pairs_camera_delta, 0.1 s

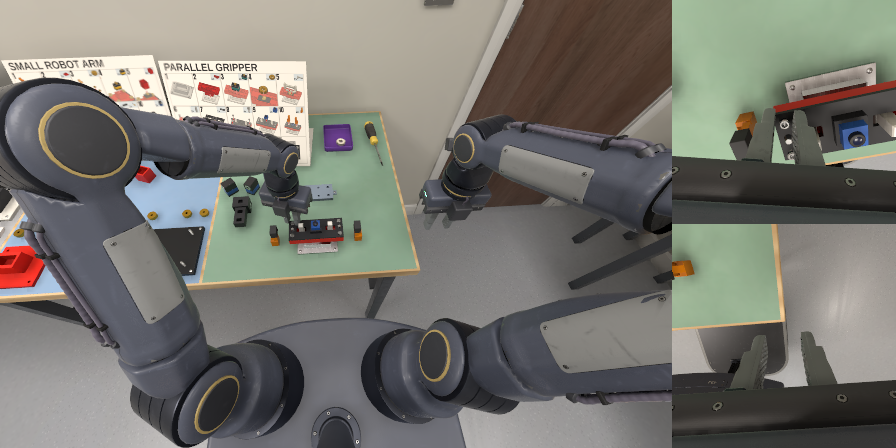R 221 -3 588, 0 52 85, 100 -6 4, 32. L -114 -13 705, 0 53 85, 97 20 -13, 16. Base. Head -4 58. Camera 670, 0 -53 -85

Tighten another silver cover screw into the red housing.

R: position x=+0 y=+0 z=+0 | L: position x=-3 y=+0 z=+0 rotation rx=-0.1 ry=-15.6 rz=-25.0
